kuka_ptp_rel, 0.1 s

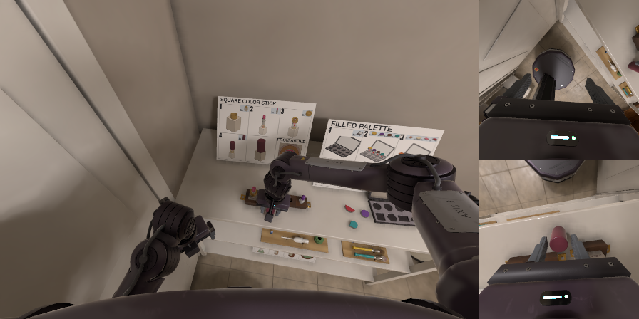R joints 64 26 -104 76 -60 -17 -27, 448 -122 877, 0 0 -100, 24 97 0, 47. L joints -25 13 -24 132 6 -104 53, 285 131 1014, 0 0 -100, 53 -85 0, 110. Torso joints 929. Base. Camera 130 -1 1632, 61 -1 -80, -1 -100 0

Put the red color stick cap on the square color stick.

R: PTP_REL {A1 -0.33, A2 -0.23, A3 -0.16, A4 -0.54, A5 0.44, A6 0.00, A7 -0.30}
